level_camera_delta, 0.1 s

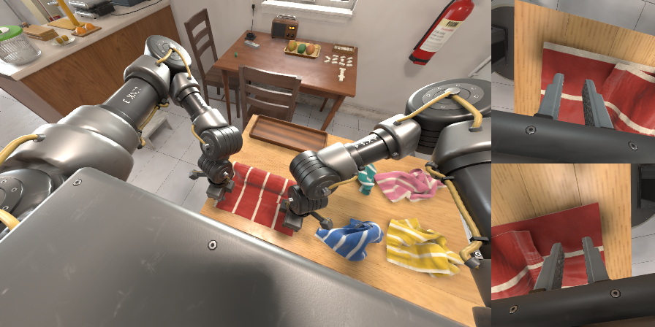R 150 592 148, 0 100 1, -37 1 -93, 25. L -82 593 241, 1 100 1, 37 -1 93, 25. Base. Camera 1493, 0 84 54, 100 0 0

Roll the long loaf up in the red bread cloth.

R495502487500500500500 L495501486500500500500 B500500500
